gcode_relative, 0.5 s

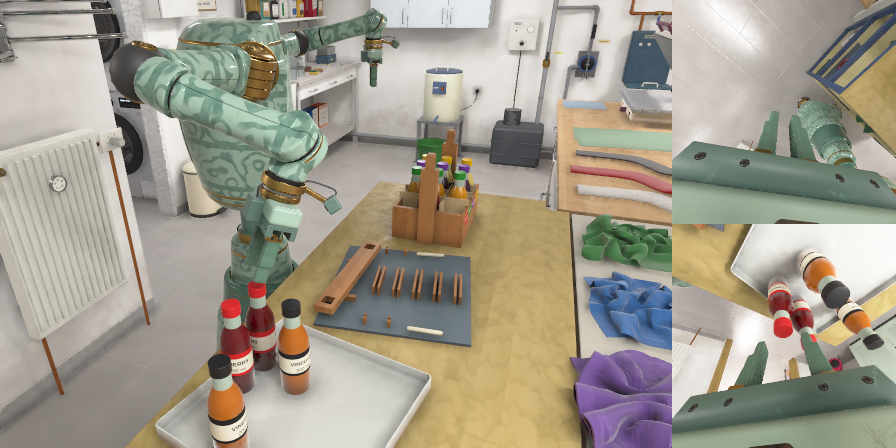R 75 -664 1058, -35 -11 -93, 31 -95 -1, 47. L 414 494 1160, 0 0 -100, 3 -100 0, 16. Base. Camera 166 -1339 1440, 5 91 -42, 100 -6 -2

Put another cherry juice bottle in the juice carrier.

T1 G91 G1 X-2.2 Y-2.5 Z-8.8 A-0.1 B0.1 C-0.3 S47.2
